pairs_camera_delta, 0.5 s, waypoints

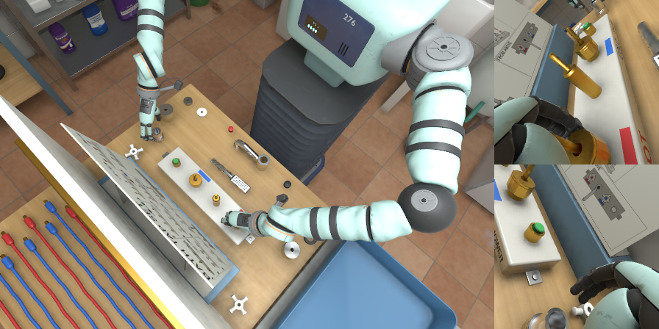R -294 -115 900, -8 38 92, -26 88 -39, 59, tips 12 3 104, 20 75 105, 6 75 105. L -27 170 823, -8 38 92, 97 23 -1, 30, tips 13 -18 104, 21 -61 105, 5 -59 105. Base. Camera 881, 9 -38 -92

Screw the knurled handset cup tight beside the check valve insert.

R: position x=+0 y=+1 z=-1 grip=+1 thumb thumb_x=+0 thumb_y=+0 thumb_z=+0 index index_x=+0 index_y=+1 index_z=+0 middle middle_x=+0 middle_y=+0 middle_z=+0 | L: position x=-1 y=-2 z=+0 rotation rx=-2.7 ry=+13.7 rz=+32.8 grip=-14 thumb thumb_x=+1 thumb_y=-32 thumb_z=-12 index index_x=-3 index_y=+18 index_z=-5 middle middle_x=+0 middle_y=+14 middle_z=-5 | base forward=+0 left=+0 turn_left=+0.0
